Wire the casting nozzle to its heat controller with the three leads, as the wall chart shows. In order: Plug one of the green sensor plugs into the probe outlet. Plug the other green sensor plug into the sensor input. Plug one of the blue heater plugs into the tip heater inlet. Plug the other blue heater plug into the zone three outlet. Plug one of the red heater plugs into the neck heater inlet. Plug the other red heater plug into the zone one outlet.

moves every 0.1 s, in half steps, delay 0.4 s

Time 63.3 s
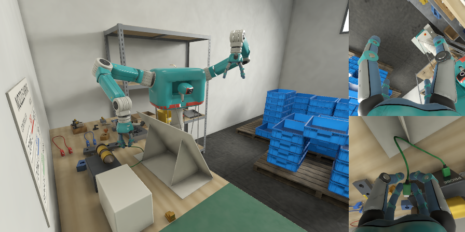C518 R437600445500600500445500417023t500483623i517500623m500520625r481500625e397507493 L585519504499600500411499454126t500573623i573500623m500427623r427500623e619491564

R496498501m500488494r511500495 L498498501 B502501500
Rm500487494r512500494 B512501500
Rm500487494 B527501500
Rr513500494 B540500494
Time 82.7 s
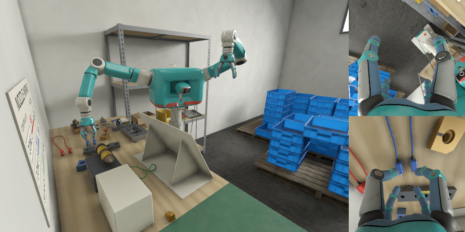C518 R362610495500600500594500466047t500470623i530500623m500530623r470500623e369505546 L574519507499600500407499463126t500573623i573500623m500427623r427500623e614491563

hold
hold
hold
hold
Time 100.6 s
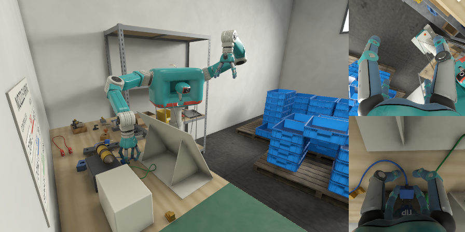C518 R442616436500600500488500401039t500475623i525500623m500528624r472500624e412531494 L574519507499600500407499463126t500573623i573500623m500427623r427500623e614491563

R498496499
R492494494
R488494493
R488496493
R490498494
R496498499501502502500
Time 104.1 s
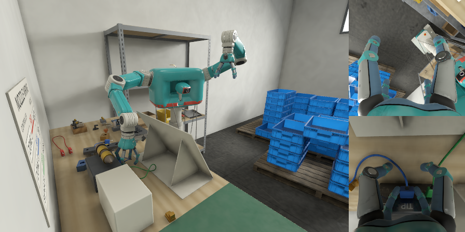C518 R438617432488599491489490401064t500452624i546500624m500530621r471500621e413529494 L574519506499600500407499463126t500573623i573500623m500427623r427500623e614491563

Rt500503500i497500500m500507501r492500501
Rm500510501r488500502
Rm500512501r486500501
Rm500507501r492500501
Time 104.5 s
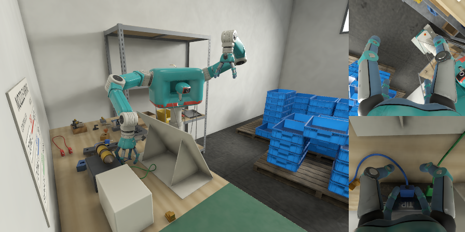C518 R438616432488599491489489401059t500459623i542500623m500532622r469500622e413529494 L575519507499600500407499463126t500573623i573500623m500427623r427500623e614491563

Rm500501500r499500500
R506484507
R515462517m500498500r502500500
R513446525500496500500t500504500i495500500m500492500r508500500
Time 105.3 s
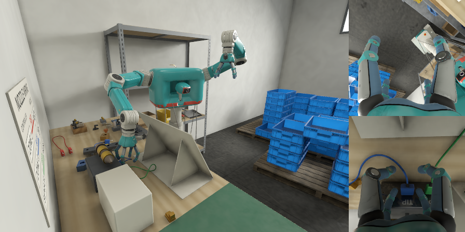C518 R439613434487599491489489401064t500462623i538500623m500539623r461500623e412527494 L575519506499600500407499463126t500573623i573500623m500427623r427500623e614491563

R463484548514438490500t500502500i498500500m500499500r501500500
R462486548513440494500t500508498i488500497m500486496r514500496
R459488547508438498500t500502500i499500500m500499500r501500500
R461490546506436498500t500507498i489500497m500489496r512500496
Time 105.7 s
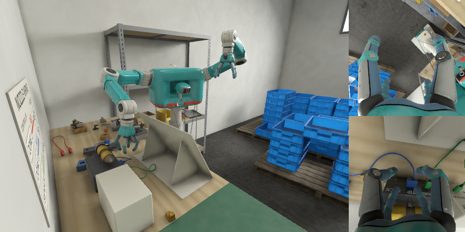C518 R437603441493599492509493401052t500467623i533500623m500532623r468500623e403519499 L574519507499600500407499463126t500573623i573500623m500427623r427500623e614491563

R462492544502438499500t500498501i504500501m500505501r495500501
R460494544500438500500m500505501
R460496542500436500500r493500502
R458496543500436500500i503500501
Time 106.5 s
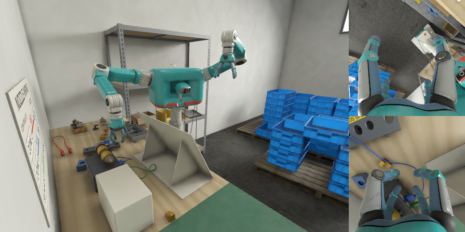C518 R421600460500600500585500447043t500471623i528500622m500528622r472500623e385514514 L574519507499600500407499463126t500573623i573500623m500427623r427500623e614491563

R459500545500436500500
R460502542500436500500
R460506542500436500500
R460510542501436502500
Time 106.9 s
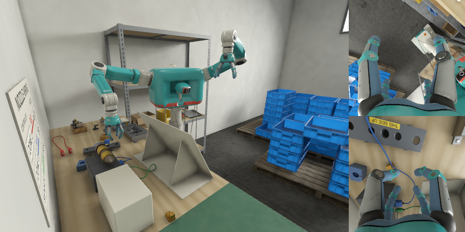C518 R412600469500600500600500490044t500471623i529500623m500529623r471500623e378511523 L574519507499600500407499463126t500573623i573500623m500427623r427500623e614491563

R460512544501436502500
R462516544500438500500
R462520542500438500500
R464524541500436500500
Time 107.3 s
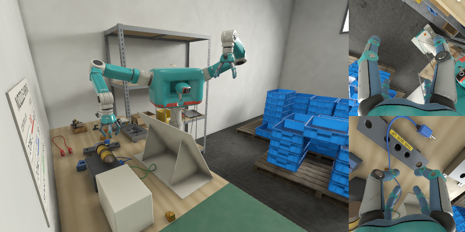C518 R403600478501600500593500536044t500471623i529500623m500529623r471500623e373508532 L574519507499600500407499463126t500573623i573500623m500427623r427500623e614491563

R464526541500436500500
R464526541500438500500
R466526541500438500500
R474518532500452500500
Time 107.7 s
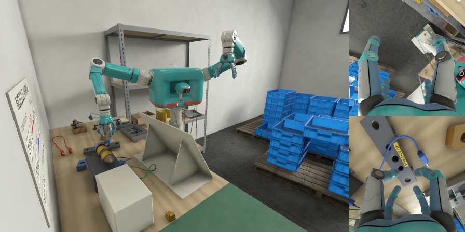C518 R395604487500600500567500574044t500471623i529500623m500529623r471500623e371505539 L574519507499600500407499463126t500573623i573500623m500427623r427500623e614491563

R486508516500476500500
hold
hold
hold
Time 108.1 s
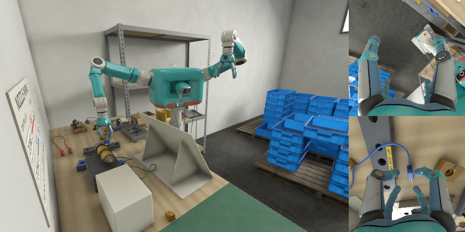C518 R387611496500600500526500596044t500471623i529500623m500529623r471500623e370504543 L574519507499600500407499463126t500573623i573500623m500427623r427500623e614491563

hold
R495512489t500502499i496500499m500497499r504500499
R492528479500498500500t500510497i485500495m500486495r515500495
R493540483t500503499i495500499m500495499r505500499
R496538495t500511496i485500494m500485494r515500494
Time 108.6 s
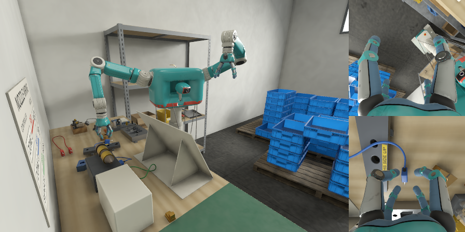C518 R385612498500600500516500599044t500471623i529500623m500529623r471500623e370504543 L574519507499600500407499463126t500573623i573500623m500427623r427500623e614491563

R499522502t500496502i507500503m500506503r493500503
Ri507500503m500507503
Rm500510504r489500504
Rt500502501i498500501m500500502r501500501
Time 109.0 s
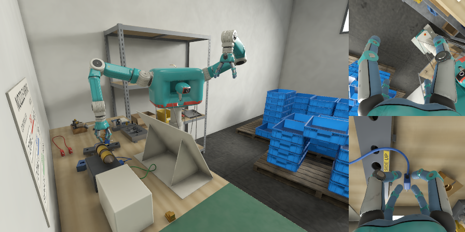C518 R384617494500600501515499599030t500477621i521500620m500521620r480500621e371507538 L574519507499600500407499463126t500573623i573500623m500427623r427500623e614491563

Rm500496500r505500500
R500496500t500505500
Rt500505500i496500500m500494500r505500500
Rt500504499i494500498m500493498r507500498
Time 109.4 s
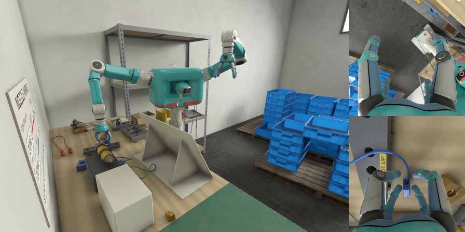C518 R384621495500600501515499599038t500474623i525500623m500526623r474500623e371509537 L574519507499600500407499463126t500573623i573500623m500427623r427500623e614491563

Rt500515492i478500488m500477488r523500488
Rt500504499i495500498m500494498r506500498
Rt500510495i487500493m500483491r517500491
Rt500507497i488500494m500480490r521500489
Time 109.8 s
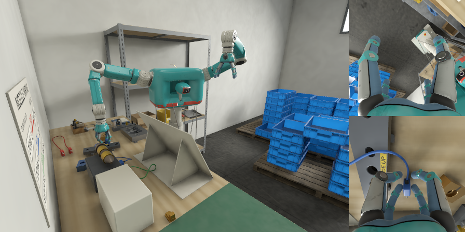C518 R384620495500600500515500599029t500479623i521500623m500522623r479500623e371509537 L574519507499600500407499463126t500573623i573500623m500427623r427500623e614491563

Rt500493503i509500505m500501501r499500501
Rt500491505i513500506m500502502r498500501
Rt500490505i514500506m500502502r498500501
R500496500t500496502i507500503
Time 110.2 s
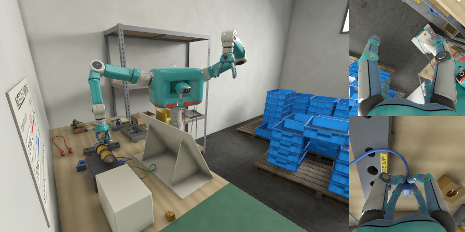C518 R384620494500600500515500599016t500488620i510500619m500517622r483500622e371509537 L574519507499600500407499463126t500573623i573500623m500427623r427500623e614491563

R501490502t500500499i501500500
R501482502t500501499i498500499
R499474502
R499472502m500499499r501500500
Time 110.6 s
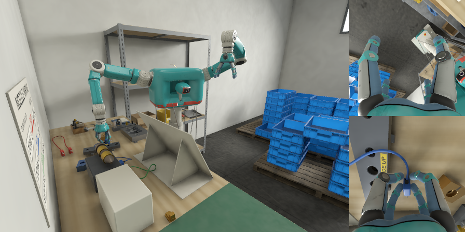C518 R384620494500600500515500599025t500481623i519500623m500520624r481500623e371509537 L574519507499600500407499463126t500573623i573500623m500427623r427500623e614491563

R500480500i499500500m500498499
R500490500
Rm500498499r502500500
Rr502500499
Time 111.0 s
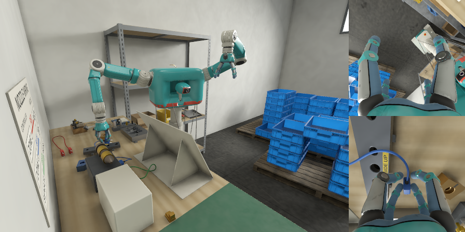C518 R384617495500600500515500599025t500481623i520500623m500520624r480500623e371507538 L574519507499600500407499463126t500573623i573500623m500427623r427500623e614491563

R501498502
Rm500498499r502500499
hold
R496498499r502500499
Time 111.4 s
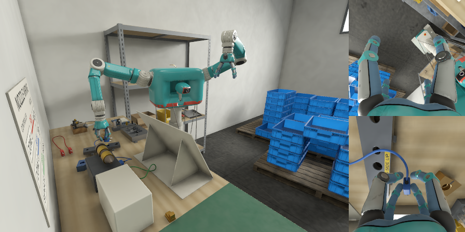C518 R384615494500600500515500599025t500481623i519500623m500519624r480500624e370506540 L574519507499600500407499463126t500573623i573500623m500427623r427500623e614491563

R477500492500504500500
R459502487500508500500
R454506484500508500500
R461510486500506500500
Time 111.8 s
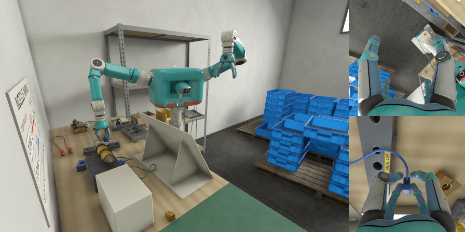C518 R384615495500600500515500599024t500481623i519500623m500519623r481500623e370506540 L574519507499600500407499463126t500573623i573500623m500427623r427500623e614491563

R475520492m500498499r503500499
R487524497t500495500i505500500m500504499r497500499
R488516501t500487500i513500500m500514499r487500499
R482506503m500516499r484500499
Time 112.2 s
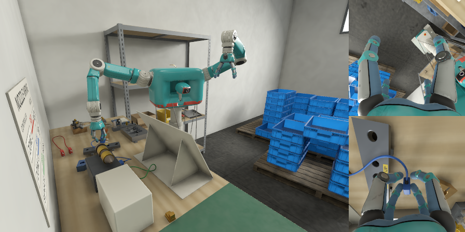C518 R377616492500600500519499598024t500481623i519500623m500519623r481500623e370507539 L574519507499600500407499463126t500573623i573500623m500427623r427500623e614491563

Rm500512500r488500500
R495498504t500499500i502500500m500502501r498500501
R498496507t500502500m500497501
R497492513
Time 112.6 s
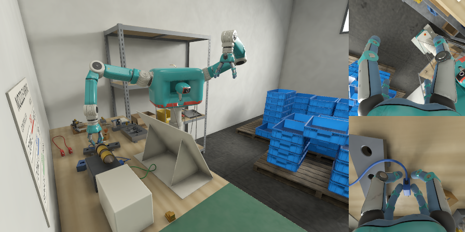C518 R373620491500600501521499598033t500476623i523500623m500522622r478500623e371510536 L574519507499600500407499463126t500573623i573500623m500427623r427500623e614491563

R494490516r502500500
R488488518m500499500
R489490520
R489494520
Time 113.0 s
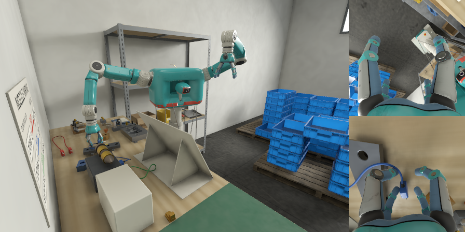C518 R372621491500600501521499598049t500469623i530500623m500532623r468500623e371510536 L574519507499600500407499463126t500573623i573500623m500427623r427500623e614491563

R489498520
R488500518
R488502516
R490498509t500495500i505500500m500505500r495500500
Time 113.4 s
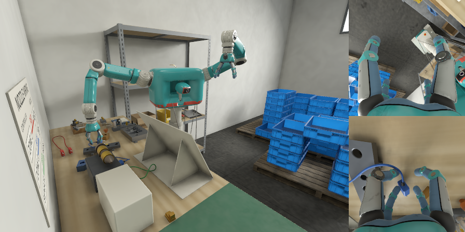C518 R370619495500600500521500598045t500471623i530500623m500529623r470500623e370507539 L574519507499600500407499463126t500573623i573500623m500427623r427500623e614491563

R494480485t500490500i510500500m500510500r489500500
R499464465r490500500
R501472473t500494500r494500500
hold
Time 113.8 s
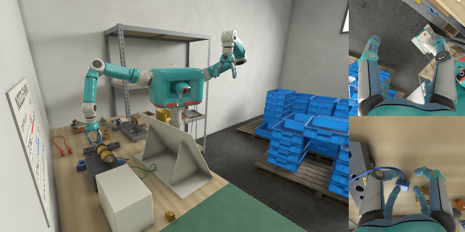C518 R368619498500600501520499598045t500471623i530500623m500529623r470500623e370506541 L574519507499600500407499463126t500573623i573500623m500427623r427500623e614491563

R500498500
hold
hold
hold
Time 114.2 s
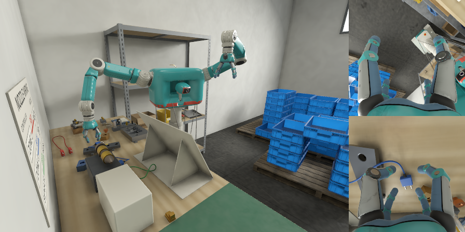C518 R367615494500600501520499598063t500461623i539500623m500538623r461500623e370506541 L574519507499600500407499463126t500573623i573500623m500427623r427500623e614491563

hold
hold
R498500501
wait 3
R501512496495484505500t500501500i499500500m500499500r501500500
R502526491490468509500t500506499i491500498m500491498r509500498
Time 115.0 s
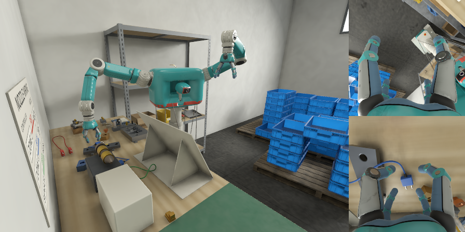C518 R367615494500600501520499598065t500461623i540500623m500539623r461500623e370506541 L574519507499600500407499463126t500573623i573500623m500427623r427500623e614491563

R502532491492468508500t500502500i498500500m500498500r502500500
R500530492494476508500t500507499i489500498m500490498r511500498
R499528496t500498501i502500501m500503501r497500501
R500524500t500503501i497500501m500498501r503500501
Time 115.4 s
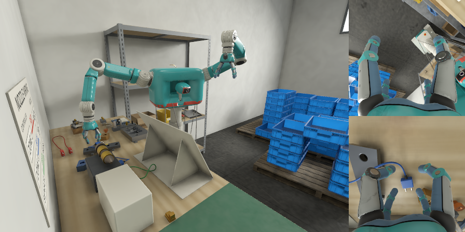C518 R367617493498600498513502599064t500461623i539500623m500539623r461500623e370506540 L574519507499600500407499463126t500573623i573500623m500427623r427500623e614491563

R498514501500500500500t500509501i497500501m500497501r503500501
Ri495500500m500492500
Rt500506499i494500499m500495500r505500500
Rt500503499i494500499m500501500r502500500
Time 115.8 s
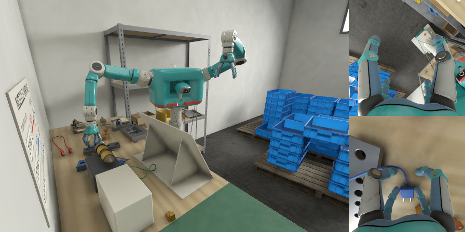C518 R367624491494600494498506600055t500465623i533500623m500534622r467500623e371510537 L574519507499600500407499463126t500573623i573500623m500427623r427500623e614491563

Rt500508497i489500497m500489497r512500497
Rt500519492i475500489m500474489r527500489
Rt500527484i465500477m500461477r540500477
Rm500462476r539500476
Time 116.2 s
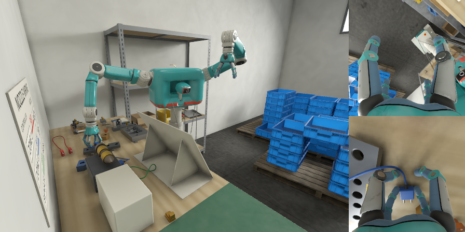C518 R367625491494600494498506600043t500474623i528500623m500530623r468500623e371511536 L575519507499600500407499463126t500573623i573500623m500427623r427500623e614491563

Rt500484507i518500509m500497501r504500501
Rm500496501r504500501
Rr505500501
Rm500493501r507500501
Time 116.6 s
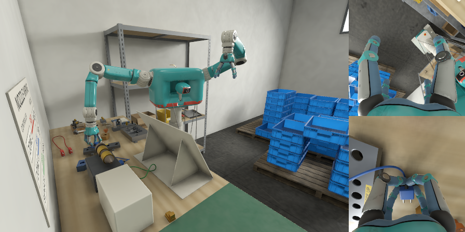C518 R367625491494600494498506600021t500493614i504500612m500528622r472500622e371511536 L575519507499600500407499463126t500573623i573500623m500427623r427500623e614491563

Rr508500500
R501504502m500492500
Rm500491499r509500499
R501504502m500490498r510500498
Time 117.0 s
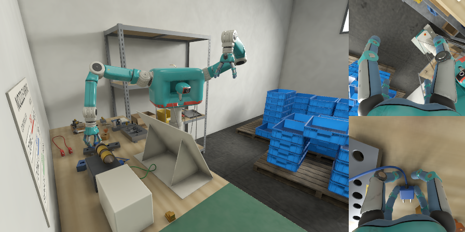C518 R367624491494600494498506600039t500477622i522500622m500529623r471500624e371511536 L575519507499600500407499463126t500573623i573500623m500427623r427500623e614491563

R501498502r511500497
R501490502m500489497
R501474502m500488496r512500496
R499458502m500487496r513500496
R499444502m500486495r514500495
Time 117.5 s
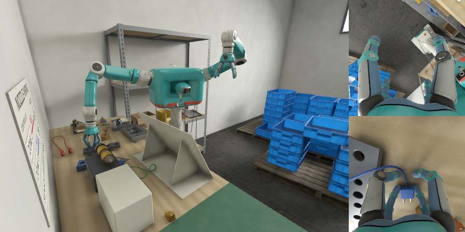C518 R367624491494600494498506600040t500476623i525500623m500529625r471500625e371511536 L575519507499600500407499463126t500573623i573500623m500427623r427500623e614491563

R501440502m500486495
R500458500m500485494r515500494
Rm500484494r516500494
R500496500m500484494
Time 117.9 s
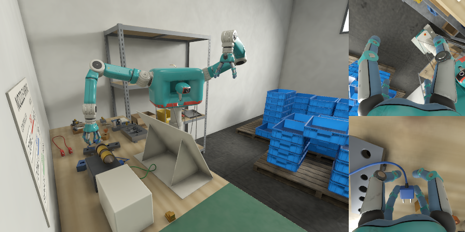C518 R367618491494600494498506600040t500476623i525500623m500529625r471500625e370508539 L574519507499600500407499463126t500573623i573500623m500427623r427500623e614491563

Rm500483493r517500493
Rr518500493
R508488500501516498500m500482493
R521472494503540497500m500481492r519500492
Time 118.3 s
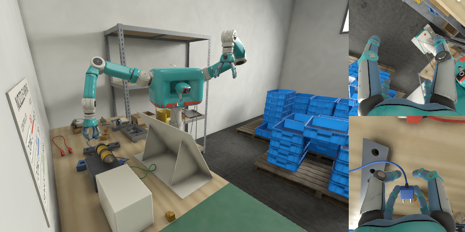C518 R367611491494600494498506600040t500476623i525500623m500529624r471500624e370504543 L574519507499600500407499463126t500573623i573500623m500427623r427500623e614491563

R531460491503558495500
R533456493503562495500m500480492r520500492
R535458490502562493500m500479492
R536462488502562493500r521500492
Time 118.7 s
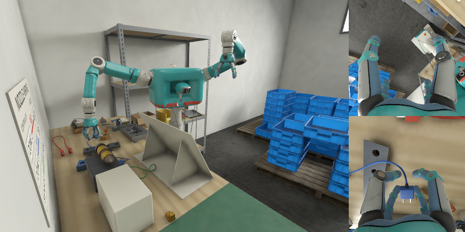C518 R368610491494600495507505600040t500476623i525500623m500529624r471500624e370503543 L574519507499600500407499463126t500573623i573500623m500427623r427500623e614491563

R537466485502564493500m500478491r522500491
R541472484501564496500
R541478482499564496500m500477491r523500491
R540484480499564498500m500476490
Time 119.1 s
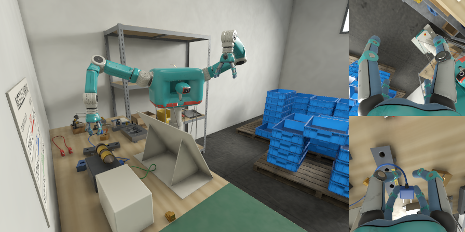C518 R376602489497600499550502587039t500475623i525500623m500529624r472500624e370501545 L574519507499600500407499463126t500573623i573500623m500427623r427500623e614491563

R540488479499564498500r524500490
R542490478500564500500m500475490
R543492476500564500500r525500489
R547494474500564500500m500474489r526500489
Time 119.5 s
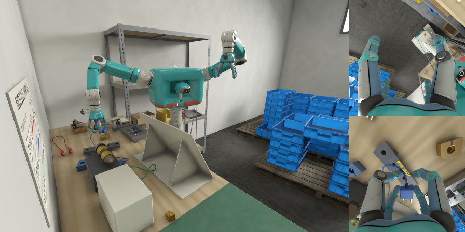C518 R384596485500600500584500554039t500475623i525500623m500529624r472500624e371501544 L574519507499600500407499463126t500573623i573500623m500427623r427500623e614491563

R545494475500564500500
R545494475500562500500m500473488r527500488
R544494473500562500500
R544494473499564498500m500472488r528500488
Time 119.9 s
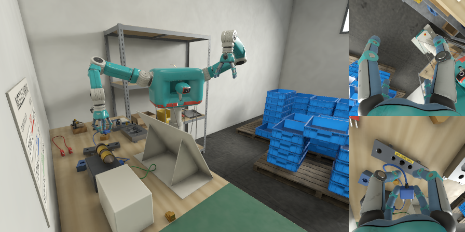C518 R393595480500600500599500510039t500475623i525500623m500528624r472500624e371504540 L574519507499600500407499463126t500573623i573500623m500427623r427500623e614491563

R544496473499564498500e517512464
R544498471500564500500m500471487r529500487
R543496469500564500500
R539500470500564500500m500470486r530500486
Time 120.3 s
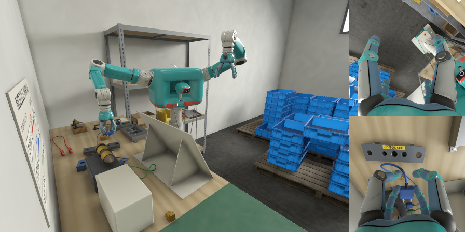C518 R403594474500600500594500465039t500475623i525500623m500528624r472500624e373508533 L574519507499600500407499463126t500573623i573500623m500427623r427500623e614491563

R539502468500564500500
R538504466500564500500m500469486
R540504464500564500500r531500485
R539504462498564501500m500468485
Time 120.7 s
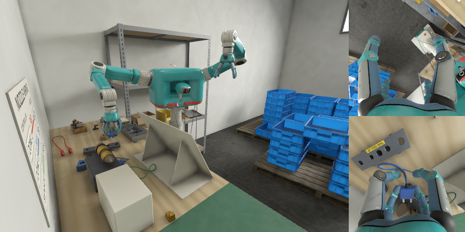C518 R413594467500600500567500426039t500475623i525500623m500528624r472500624e377511525 L575519507499600500407499463126t500573623i573500623m500427623r427500623e614491563

R535506463498562501500r532500484
R535508463500564500500m500468484
R535508463499564498500m500467484r533500484
R535506463500562500500m500467483e536512467
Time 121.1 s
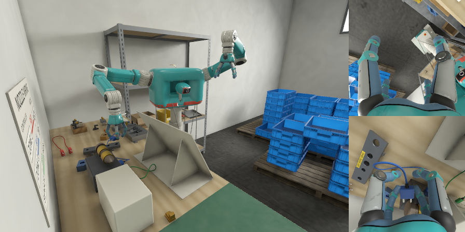C518 R421595460500600500527500404039t500475623i525500623m500528624r472500624e382515517 L574519507499600500407499463126t500573623i573500623m500427623r427500623e614491563

R526504474498546501500m500466483r534500483
R511500489498522501500m500466482
Rr534500482
Rm500465481r535500481
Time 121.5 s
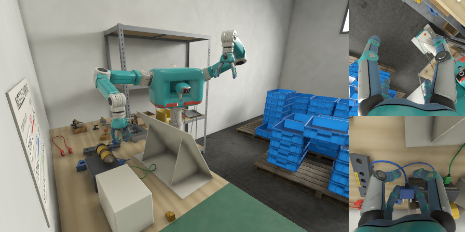C518 R429598451500600500480500402039t500475623i525500623m500528624r472500624e389519509 L574519507499600500407499463126t500573623i573500623m500427623r427500623e614491563

hold
hold
R503500497500520500500m500464480
R509502493500542500500
